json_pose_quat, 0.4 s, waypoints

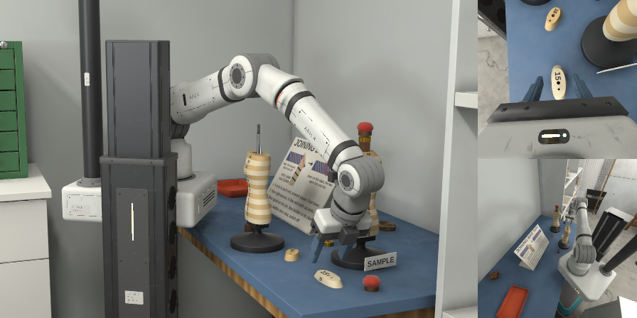R -305 -469 58, 45 28 -85, 53 -85 0, 58. Base. Camera -1707 -550 495, 97 19 -17, 19 -98 1
{"arm": {"position": [-0.305, -0.469, 0.058], "rotation": [0.076, -0.924, -0.267, -0.264], "gripper": 0.058}, "base": [0.000, 0.000, 0.000]}

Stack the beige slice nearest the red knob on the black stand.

{"arm": {"position": [-0.305, -0.469, 0.019], "rotation": [0.076, -0.924, -0.268, -0.263]}}
